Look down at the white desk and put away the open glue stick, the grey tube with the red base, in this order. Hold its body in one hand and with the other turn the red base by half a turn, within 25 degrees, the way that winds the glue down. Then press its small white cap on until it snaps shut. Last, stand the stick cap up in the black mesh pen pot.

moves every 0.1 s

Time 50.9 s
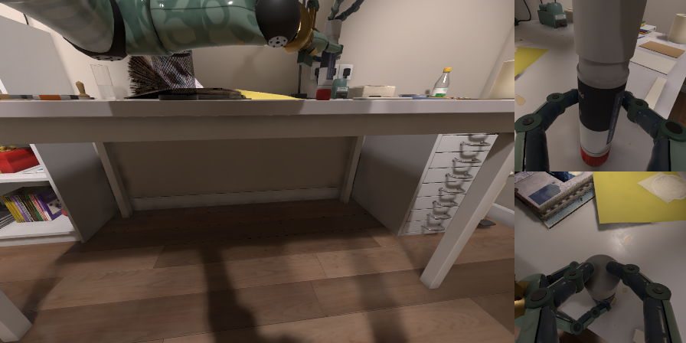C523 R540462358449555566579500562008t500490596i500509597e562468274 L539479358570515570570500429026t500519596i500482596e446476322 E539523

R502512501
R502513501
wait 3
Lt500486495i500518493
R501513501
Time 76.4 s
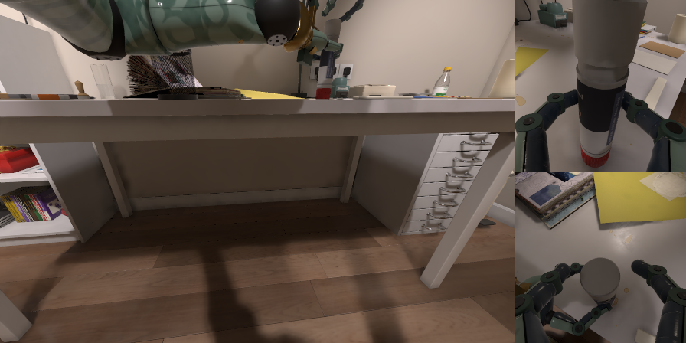C524 R539461358448557564579503561044t500472596i500528597e560466274 L539479358570515570570500429024t500518596i500483596e446475321 E539523

hold
hold
hold
Rt500505500i500495500
hold
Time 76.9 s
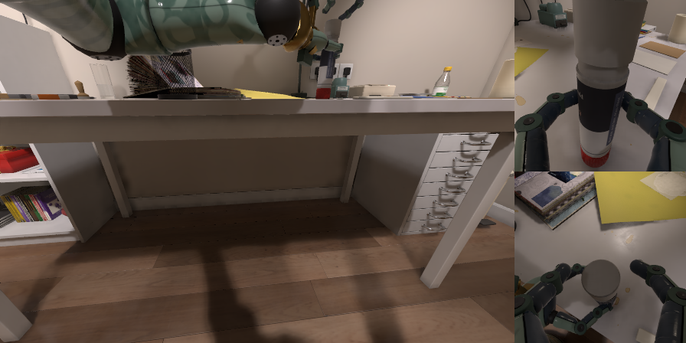C524 R539461358448557563579504561040t500475596i500525597e559464274 L539479358570515570570500429024t500518596i500483596e446475321 E539523

Rt500505500i500495500
Rt500505500i500495500
Rt500505500i500495500
Rt500505500i500495500
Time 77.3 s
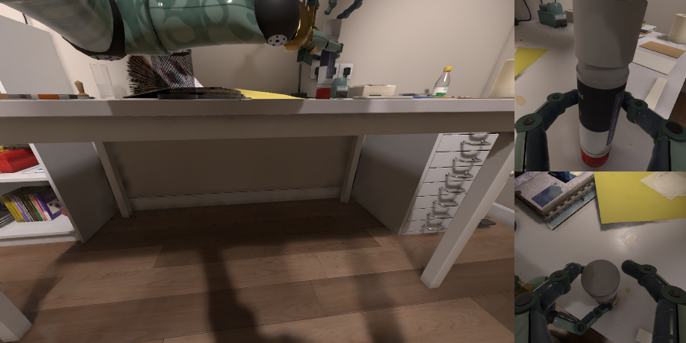C524 R540461358448557563579504561028t500481596i500520597e559464274 L539479358570515570570500429024t500518596i500483596e446475321 E539523

Rt500505500i500495500
Rt500505500i500495500
Rt500505500i500495500
Rt500505500i500495500
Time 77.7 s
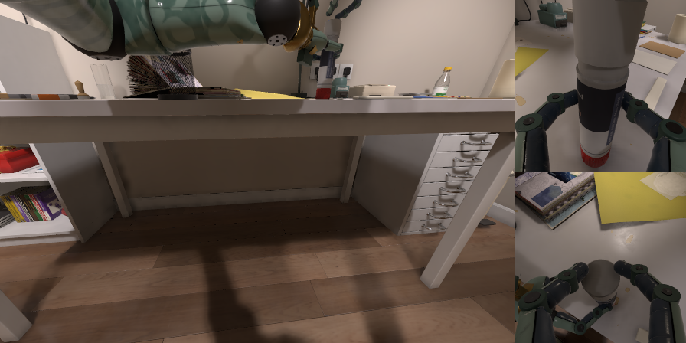C524 R540461358448557563579504561016t500487596i500514597e559464274 L539479358570515570570500429024t500518596i500483596e446475321 E539523

Rt500505500i500495500
Rt500505500i500495500
Ri500495500
Rt500505498i500492497
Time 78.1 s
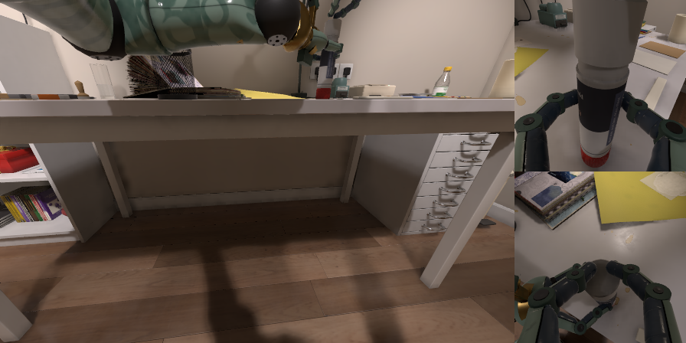C524 R540461358448557563579504561005t500492596i500508597e559464274 L539479358570515570570500429024t500518596i500483596e446475321 E539523

Rt500517490i500476485
Rt500506497i500491496
Rt500506498i500491496
Rt500499500i500500501
Rt500496501i500504502
Rt500496501i500504502
